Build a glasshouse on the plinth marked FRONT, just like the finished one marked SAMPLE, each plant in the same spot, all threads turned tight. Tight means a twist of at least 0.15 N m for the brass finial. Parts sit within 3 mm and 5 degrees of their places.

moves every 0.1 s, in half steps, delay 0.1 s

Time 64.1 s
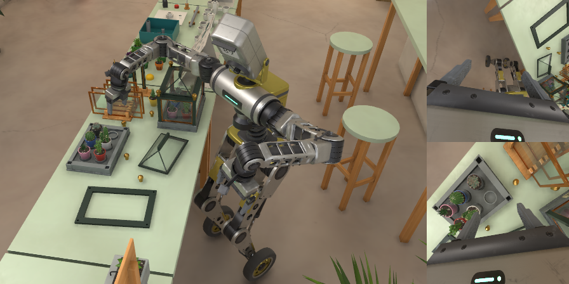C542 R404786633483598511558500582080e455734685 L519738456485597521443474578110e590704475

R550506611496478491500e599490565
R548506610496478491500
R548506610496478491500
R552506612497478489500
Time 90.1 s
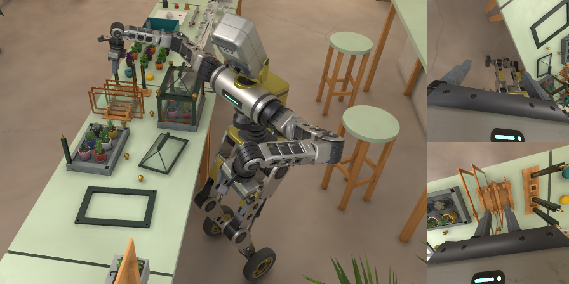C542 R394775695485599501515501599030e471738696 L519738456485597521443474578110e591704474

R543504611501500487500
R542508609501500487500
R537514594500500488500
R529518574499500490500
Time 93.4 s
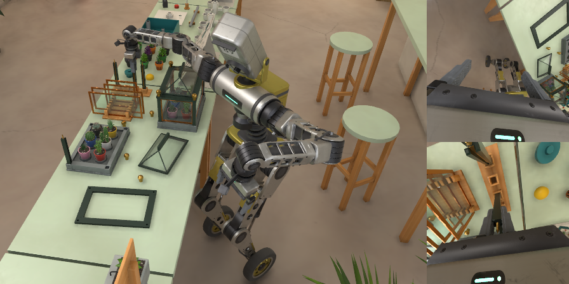C542 R409797728500600499519500598016e473739697 L519738456485597521443474578110e591704474

hold
hold
Re502490501
Re499482502
hold
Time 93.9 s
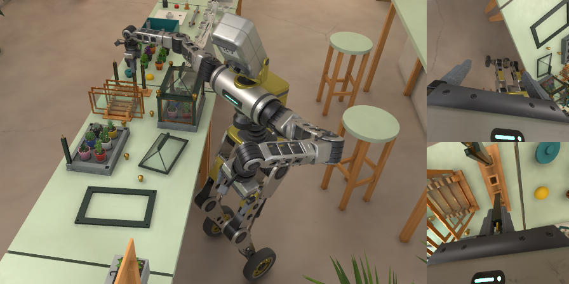C542 R409797728500600499519500598016e473739697 L519738456485597521443474578110e591704474

Re499482502
hold
hold
hold
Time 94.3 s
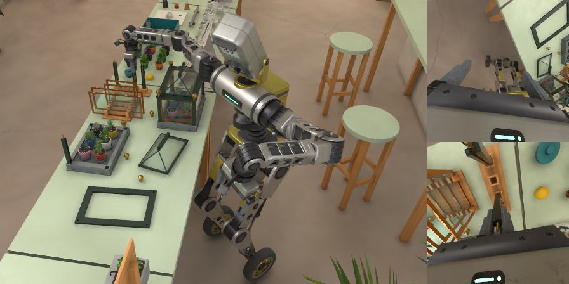C542 R409797728500600500519500598016e473735697 L519738456485597521443474578110e591704474

hold
R501492498
R500480500
R500464500
R500448500
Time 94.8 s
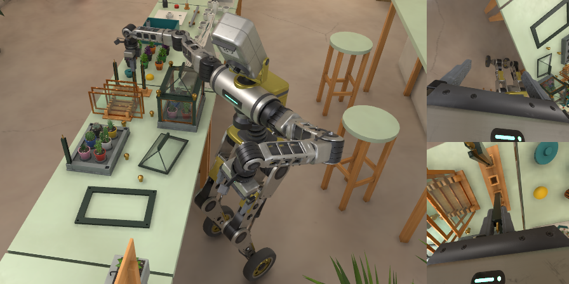C542 R409794728500600499519501598016e474735697 L519738456485597521443474578110e591704474

R500428500
R502414501
R500400500
R499394497
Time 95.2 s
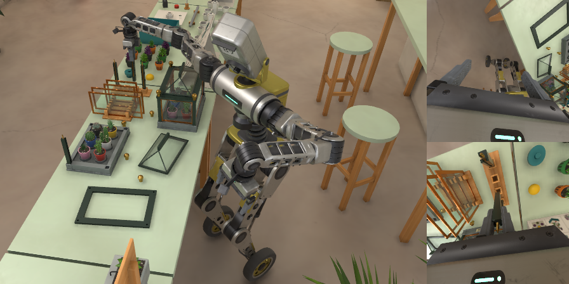C542 R409777728500600499519501598016e473732697 L519738456485597521443474578110e591704474

R500402484501508498500
R499416465501518498500
R498440439501530498500
R496466413500542500500e524488514
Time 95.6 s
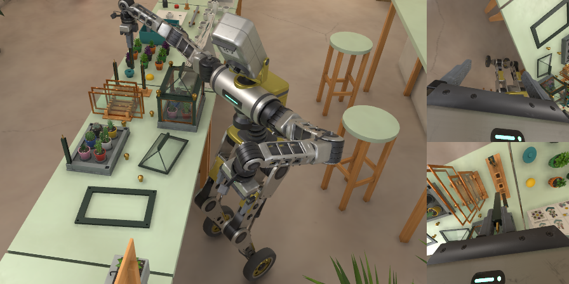C542 R408757723500600499528501596016e468730694 L519738456485597521443474578110e591704474

R496488392500552500500e538478519
R498500382500558500500e533474514
R498506377498558499500e518468505
R496506376498560499500e504468497
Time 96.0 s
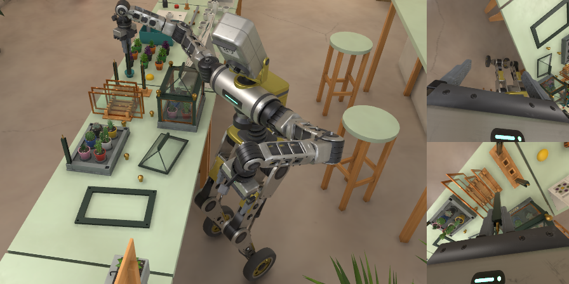C542 R407754700499600500563500578016e475726698 L519738456485597521443474578110e591704474

R496506376498560499500e493468492
R496510376498560499500e489464487
R498522382498558499500e475482484
R498534386498554499500e466508483
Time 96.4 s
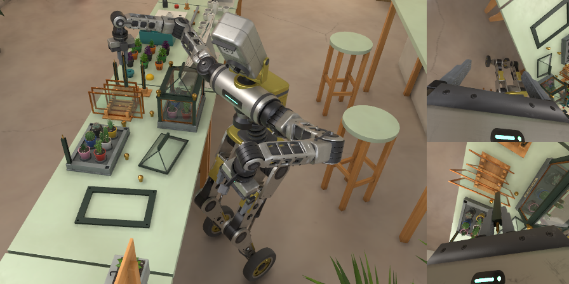C542 R407756673500600501590500543016e474718696 L519738456485597521443474578110e591704474

R497552395497550501500e463526484
R498570405498546499500
R498582414498542499500
R498586418500538500500
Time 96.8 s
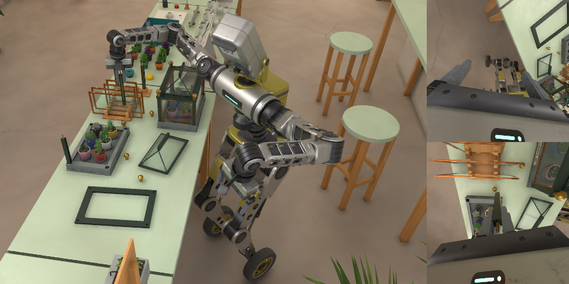C542 R406768651500600500600500508016e466723692 L519738456485597521443474578110e590705474

R499582433500532500500
R499572449500524500500
R501552470500516500500
R501532487
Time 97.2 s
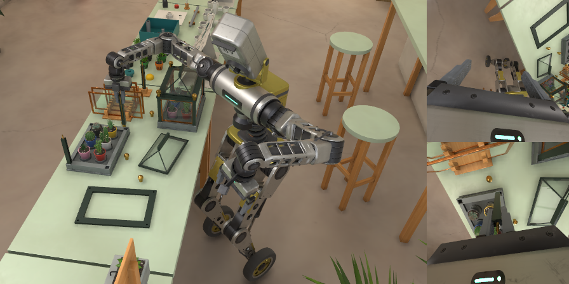C542 R406785638500600500599500486016e459733688 L519738456485597521443474578110e590704474

R500514496
hold
R500500500
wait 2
R502498501500502500500
R506498501497502501500
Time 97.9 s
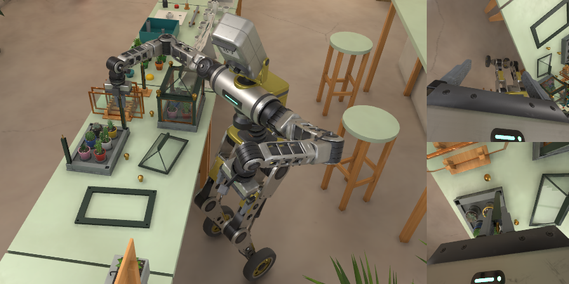C542 R406788637500600500599500485016e458735687 L519738456485597521443474578110e590704474

R506500501
R504504500
R503510499
R502510501500502500500
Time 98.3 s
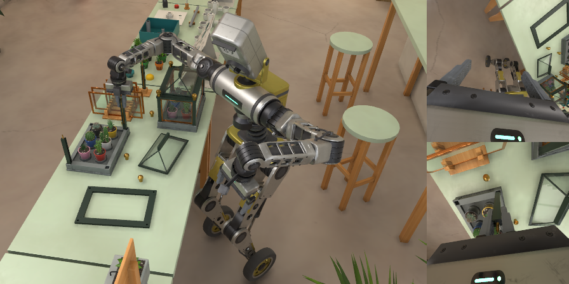C542 R407789637500600499599500484016e459733688 L519738456485597521443474578110e590704474

R500510500
R500510500
R498512499
R498510499
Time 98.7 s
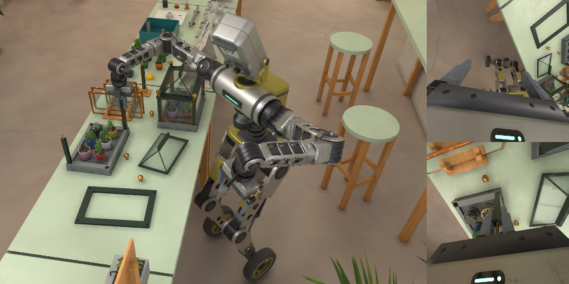C542 R407791637500600499599500483016e459733688 L519738456485597521443474578110e590704474

R500510500
R500510500
R500510500
R498510499
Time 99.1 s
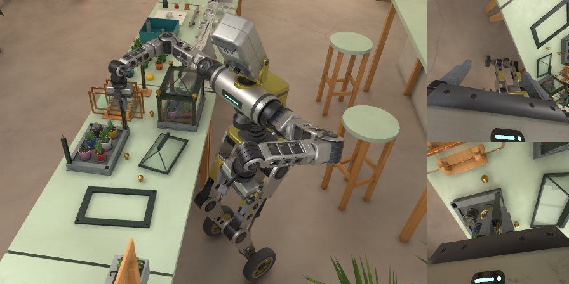C542 R407793637500600499599500483016e459733688 L519738456485597521443474578110e590704474

R498510499
R498510499
R500510500
R500508500
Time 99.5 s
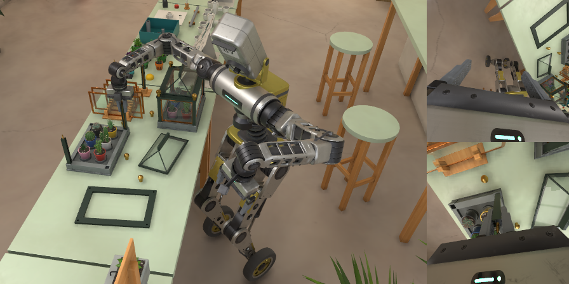C542 R407796637500600499599500483016e459734688 L519738456485597521443474578110e590704474

R498506499
hold
hold
hold
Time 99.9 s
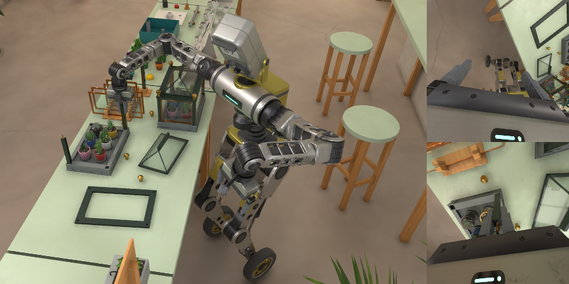C542 R407797637500600499599500483016e458734687 L519738456485597521443474578110e590704474

R500500500
hold
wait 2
R498500499500500500514
hold
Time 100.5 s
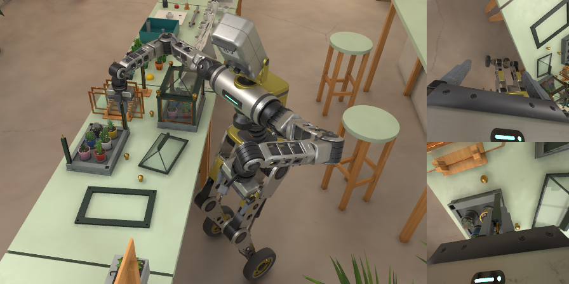C542 R407797637500600499599500483016e459734688 L519738456485597521443474578110e590705474

hold
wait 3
R500492500
R500480500
R502456501
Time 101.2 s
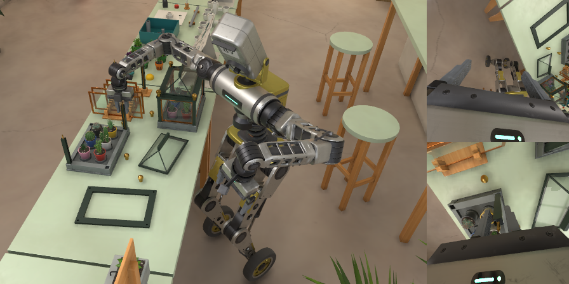C542 R407796637500600499599500483030e458734688 L519738456485597521443474578110e590704474

R502434505500498500500
R503428523503492499500
R505434544507484499500
R507456573512472500500
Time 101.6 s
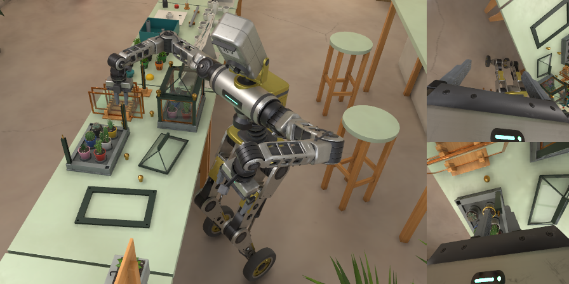C542 R407784639500600500599500486030e460731689 L519738456485597521443474578110e590704474

R507480598516464500500
R503496617518458501500
R498502625520454502500
R493504627520452505500
